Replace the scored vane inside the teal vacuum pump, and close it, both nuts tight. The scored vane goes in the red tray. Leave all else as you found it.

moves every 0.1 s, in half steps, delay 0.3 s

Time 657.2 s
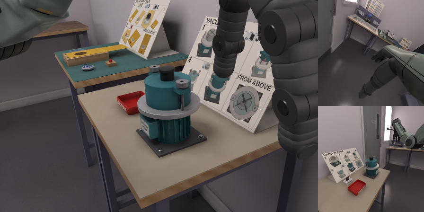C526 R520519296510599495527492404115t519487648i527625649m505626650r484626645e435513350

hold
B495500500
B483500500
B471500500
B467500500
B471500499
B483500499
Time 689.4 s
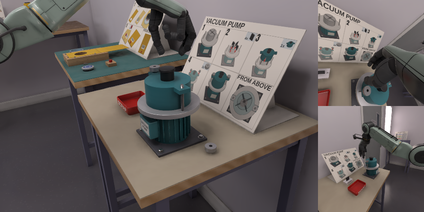C526 R501545428502600501598498482039t520527649i531585650m508585650r487548580e401527391

hold
hold
hold
R500510500
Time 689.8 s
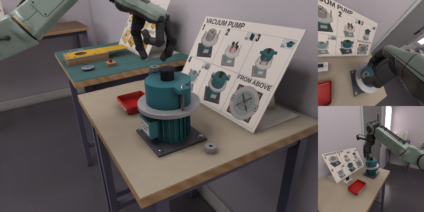C526 R494546424501600501597500475039t520527649i531585650m508585650r487548580e397530390

R500522500498500501500
R500530500
R500532500
R498524501
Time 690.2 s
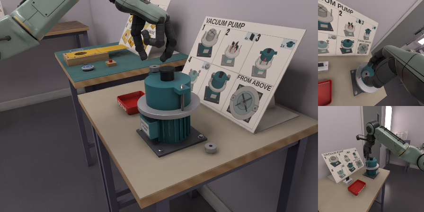C526 R494548424500600500597500475039t520527649i531585650m508585650r487548580e397530390

R498514499
R500506500
hold
hold
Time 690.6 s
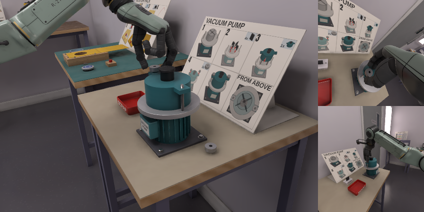C526 R494554424500600500597500475039t520527649i531585650m508585650r487548580e395531389

hold
Rt500505500i500496500m500496500
Rt500506500i500495500m500494500
Rt500506500i500495500m500494500
Rt500505500i500494500m500494500
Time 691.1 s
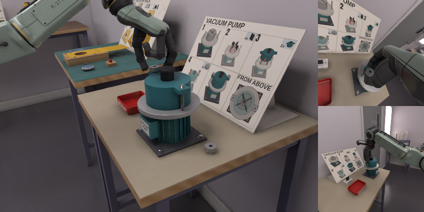C526 R494554424500600500597500475038t520527649i531585650m508585650r487548580e395531389

Rt500505500i500494500m500494500
Rt500499500i500494500m500494500
Ri500494500m500499499
Rt500507498i500497499m500496498
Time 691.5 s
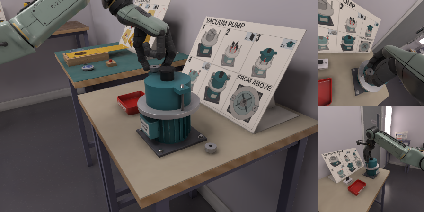C526 R494554424500600500597500475025t520534649i531578650m508578650r487548580e395531389

Rt501518495i499494497m500492496r500500497
Rt502526492i498491496m499489495r500500496
R500500500500482500500t501520495i498492498m499491497
R500498500500452500500r500500496
R499498498501432502500i499492498m500491497
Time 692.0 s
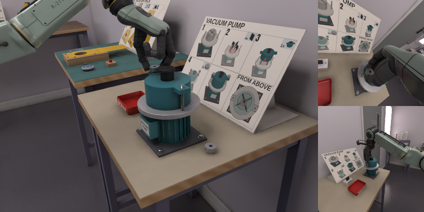C526 R494554424500600500597500475021t520535648i531575650m508575650r487549578e395531389

R499500498501426502500t501520494i499491497m500490496r500500497
R502500499502426499500t501522493i499489496m500489495r500501497
R502500499502428499500t502524492i498488496m500488495r500501497
R500500500502428499500t502526491m500488495r500501497
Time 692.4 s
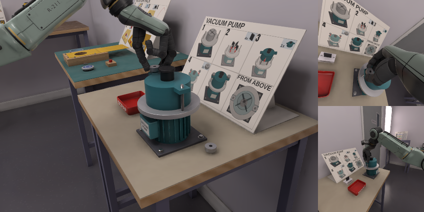C526 R494554424499600499599501513020t520536649i531575650m508575650r487549574e394532383

R502500499502426501500r500501497
R502500499502424501500
R502500499501424502500
R502498499501448502500r500502499
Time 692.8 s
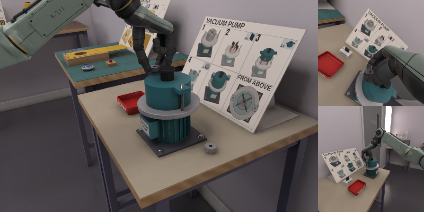C526 R494554424500600499577501564020t520536649i531574650m508575650r487550570e399531379

hold
hold
R517498510500500500500t501522493i498490497m499490496
R532496518t500509498i499496499m500496499
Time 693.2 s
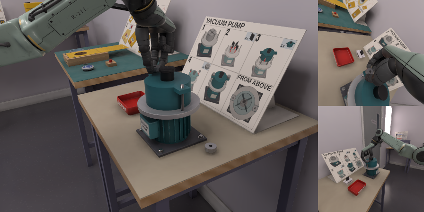C526 R494554424500600499542501591020t521536649i531575650m508575650r487551568e407527377

R538496524t499502500i500501500m500503501
R536498529t497505499i500503500
R520502534t500508498m500506501
R502502535t504507498i500503500m500503500
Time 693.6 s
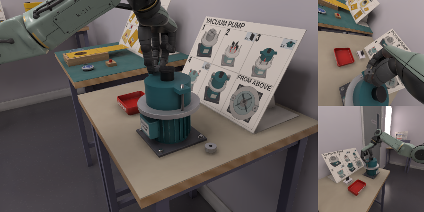C526 R496553425499600499541501591023t523528650i530572649m508569648r487552568e411524379

R488498531t505504499i500504500m500503500
R478498523t507499500i500506500m500505500r500498502
R470502513r500498506
R468502503t508492501r500499506
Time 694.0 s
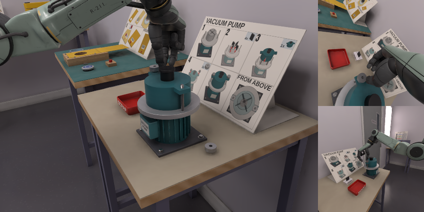C526 R501554431500600499541501591024t515533648i530576649m508576650r487552568e414522382

R468504491t506490502r500499507
R474504481t504489502r500499506
R486502473t500487502r500498505
R497502468t497488502r500499503
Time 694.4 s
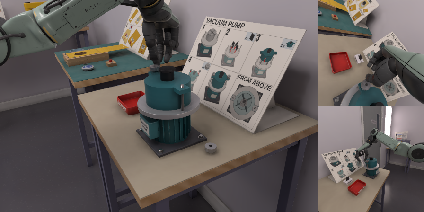C526 R495553434500600500541500591024t522538647i530581650m508581650r487550573e409525382

R509502468t494491502
R518502476t493494501
R524500489t493500500
R527500499t495503499
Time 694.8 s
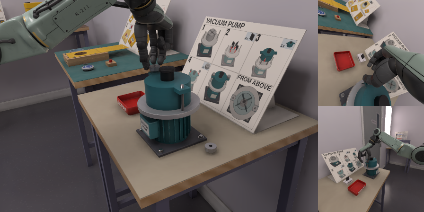C526 R493553429500600500541500591036t526526649i530581650m508581650r487548579e408526379

R525500507t496506499
R521500517t498507499
R511500524t501508499
R502500529t503510499
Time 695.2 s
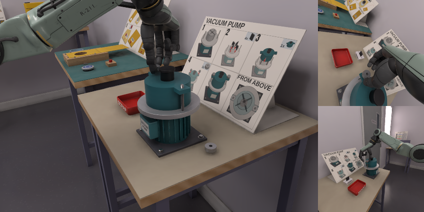C526 R498553426499600500542501591041t518522650i530581650m508581650r487548579e412524379

R491500528t505511499
R480500525t508511499
R471500517t509507500
R465500508t512503501
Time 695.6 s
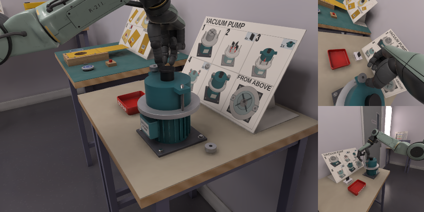C526 R501553431499600500541501591035t513527648i530581650m508581650r487548579e414522381

R465500494t511497502
R472502481t506493502
R486502475t503491502
R495502470t499490501
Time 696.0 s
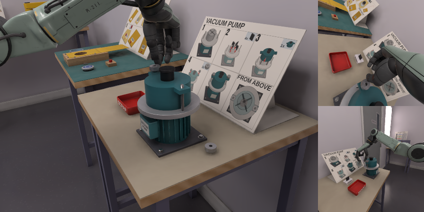C526 R496553434500600499541501591022t521540647i530581650m508581650r487548579e409525382

R508502471t496490501
R517502474t493490501
R527500484t490493501
R532500495t489498500
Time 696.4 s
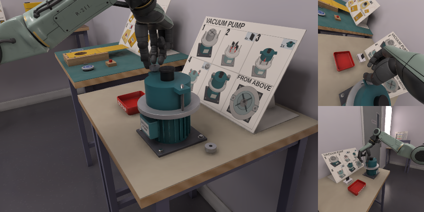C526 R493553429500600500541500591027t528535648i530581650m508581650r487548579e408526379

R529500506t490503499
R524500518t492507499
R512500526t496508499
R502500529t500509499
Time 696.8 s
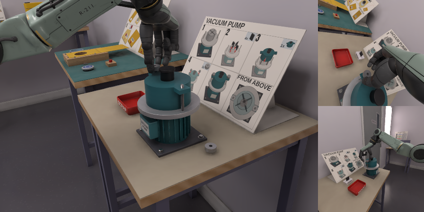C526 R498553426499600500542501591041t520521650i530581650m508581650r487548579e412524379

R491498526t504508499
R481498522t507508499
R473502514t509506500
R467502508t511502501
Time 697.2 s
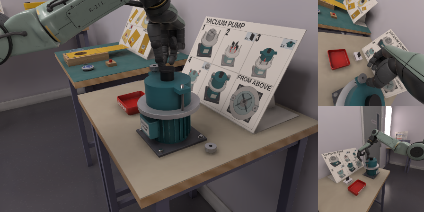C526 R501553431499600499542501591035t511527648i530581650m508581650r487548579e414522382

R465500495t512496502
R472502481t510492502
R484504473t506490502
R495504468t501487502
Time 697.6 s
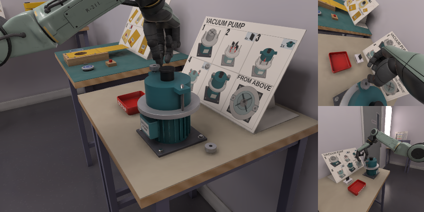C526 R496553434500600500541500591022t517540647i530581650m508581650r487548579e410525382

R503502462t497488502
R509502458t493489502
R508502471t491493501
Rt494500500
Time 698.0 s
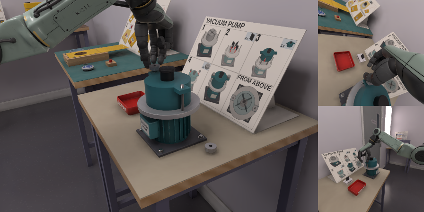C526 R493553429500600500541500591028t529534648i530581650m508581650r487548579e407526379

R498500501t497504499
Rt499505499
hold
Rt500502500
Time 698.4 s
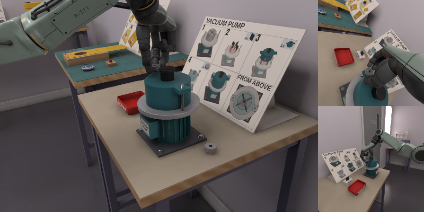C526 R494553424500600500542500591036t520526649i530581650m508581650r487548579e408526377

R509498504
R525496514
R531498520
R527498521t500504499
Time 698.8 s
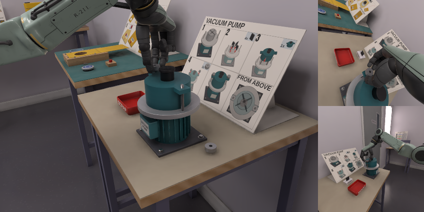C526 R494553424499600500542501591032t519530648i530581650m508581650r487548579e408526378

R519498524t500509499
R508500529t502511499
R497500532t504512499
R484500530t507511499
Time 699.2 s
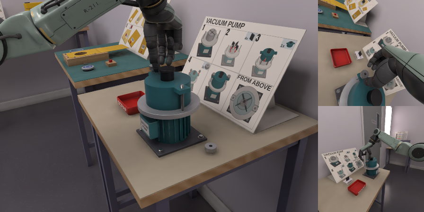C526 R500553427499600499542501591039t517523649i530581650m508581650r487548579e413522380

R476500519t508507499
R469500509t511504500
R468500497t508498501
R473502487t504495501
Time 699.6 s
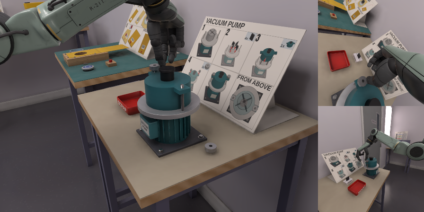C526 R499552433500600499541501591026t514536647i530581650m508581650r487548579e413523382

R478500490t501493501
R475500501t499492501
R481502499500520500500t497494501
R496500485500554500500t496497500
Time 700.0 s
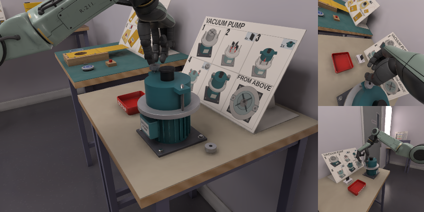C526 R493552432500600500542501591024t525538648i530581650m508581650r487548579e408526381

R508500471500576500500t496499500
R515500465500580500500
R519500465500580500500
R516500477498578499500
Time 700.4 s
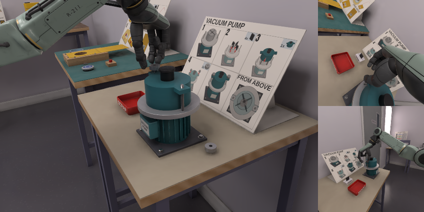C526 R491553430499600500565501576031t521531648i530581650m508581650r487548579e399531380

R506500492498576499500
R500500500498576499500
R501500502498576499500
R501500502498576501500
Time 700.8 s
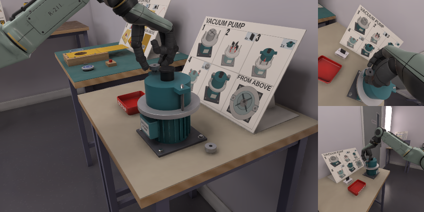C526 R494553424499600500597501526031t520531648i530581650m508581650r487548579e394532383

R501500502498578501500
R501500502496580501500
R501500502496580501500
R501498502498582501500
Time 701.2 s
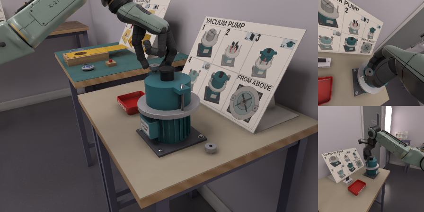C526 R494553424499600501595501468031t520531648i530581650m508581650r487548579e397530391

R500498500498578501500
R502498499498548501500
hold
hold
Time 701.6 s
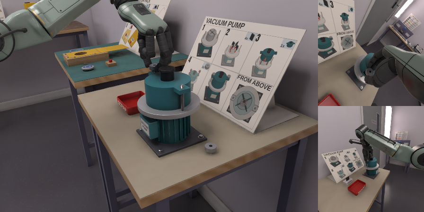C526 R494553424500600501558500419031t520531648i530581650m508581650r487548579e406521401

R498500499
Rt500501500m500499500
Rt500504500i500497500m500495500
hold
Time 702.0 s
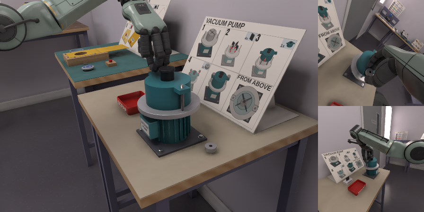C526 R494552424500600500547500412031t520531648i530581650m508581650r487548579e408519402

Rt500504500i500497500m500495500
Rt500499500i500496500m500499500
hold
Ri500496501
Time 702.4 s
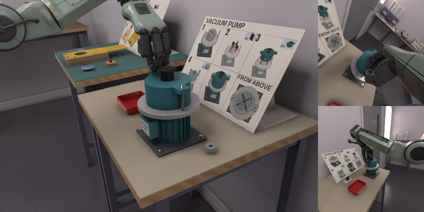C526 R494553424500600500547500412026t520533649i530579650m508577650r487548579e408519402

Rt500504499i500499500m500498499
Rt501514497i499496498m500494497r500500498
Rt501515497i499495498m500493498r500500496
R500500500500496500500t501516496i499494498m500492497
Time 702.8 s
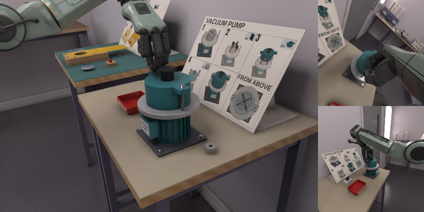C526 R494553424500600500547500412025t520532648i531576650m508577650r487548579e408519402

R500500500500466500500t501516496i499493498m500491497r500500496
R500500500500432500500t501517496i499492498m499490497r500500497
R500498500500420500500t501518495i499491498m499490497r500500497
R500500500502418499500t501521494i499490497m499489496r500501497
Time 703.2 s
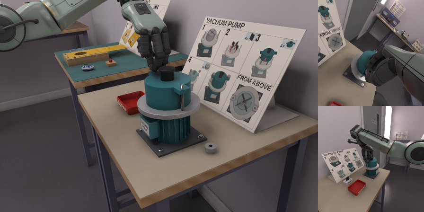C526 R494553424500600500556500417021t520535648i530575649m508576649r487549575e406521401

R502500499502420499500t501524492i499489496m500488495r500501497
R500500500502422499500r500501497
R500500500502422499500t500524492r500501497
R500500500502424499500i498490497
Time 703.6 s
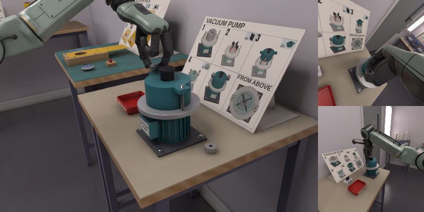C526 R494553424499600499594501465020t521535649i531574649m507574650r487549571e397530391

R502500499502426499500
R502498499502426499500r500502499
R501498502502426501500
R502498501502426501500
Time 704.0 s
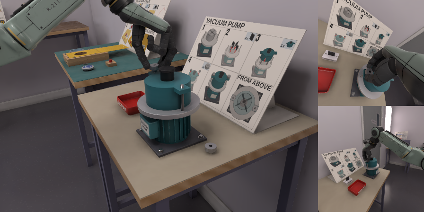C526 R494553424499600499597501523020t521535648i531575649m508574650r487550568e394532383

R502498499502424501500
R501498502502424501500
R501498502501424502500
R502498501501420502500
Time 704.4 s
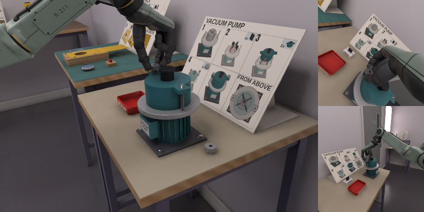C526 R494552424500600499569501573020t521535648i531575649m508574650r487552568e401530379

R502498501502418501500
R501498502502416501500
R501498502501416502500
R501496502501436502500
